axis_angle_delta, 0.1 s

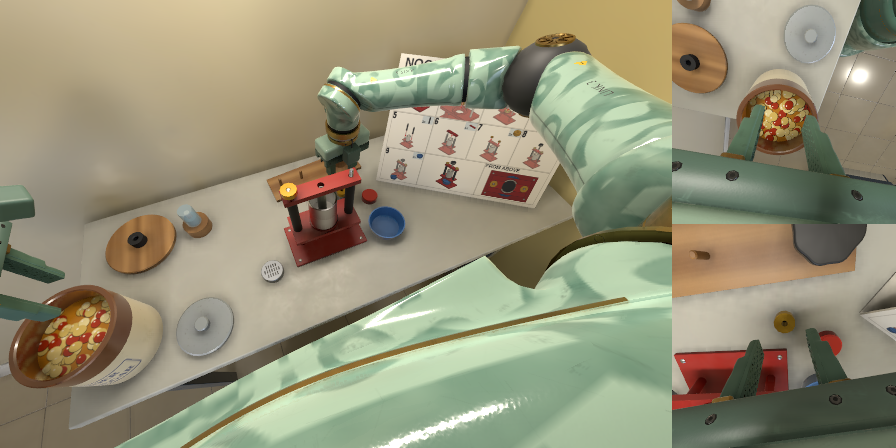R 504 -229 82, 0 0 -100, 12 -99 0, 46. L 362 261 253, 0 0 -100, -100 6 0, 41. Base. Head -26 60. Camera 123 -29 584, 45 -22 -87, -43 -90 0

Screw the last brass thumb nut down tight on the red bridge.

right position: 0.0 -0.1 -3.2; rotation: 0.94 -0.22 -0.26 0.5
left position: 0.0 0.0 0.0
base: 0.0 0.0 0.0
